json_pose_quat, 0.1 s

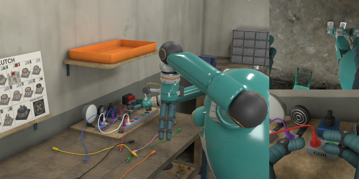R 611 -502 91, 97 7 -22, 7 -100 -2, 26, tips 0 -22 130, 12 21 130, -12 21 130. L 233 371 325, 0 0 -100, 0 -100 0, 126, tips 0 75 145, 12 -74 147, -12 -74 147. Base. Camera 58 1482 752, 24 -93 -26, -97 -25 0
{"right": {"position": [0.611, -0.502, 0.091], "rotation": [0.031, -0.782, -0.021, -0.622], "gripper": 0.026, "thumb": [0.000, -0.022, 0.130], "index": [0.012, 0.021, 0.130], "middle": [-0.012, 0.021, 0.130]}, "left": {"position": [0.233, 0.371, 0.325], "rotation": [0.000, 1.000, 0.000, 0.000], "gripper": 0.126, "thumb": [0.000, 0.075, 0.145], "index": [0.012, -0.074, 0.147], "middle": [-0.012, -0.074, 0.147]}, "base": [0.000, 0.000, 0.000]}

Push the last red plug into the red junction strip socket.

{"right": {"position": [0.588, -0.503, 0.095], "rotation": [0.045, -0.785, -0.038, -0.616], "gripper": 0.034, "thumb": [0.000, -0.029, 0.130], "index": [0.012, 0.027, 0.130], "middle": [-0.012, 0.027, 0.130]}, "left": {"position": [0.233, 0.370, 0.325]}}
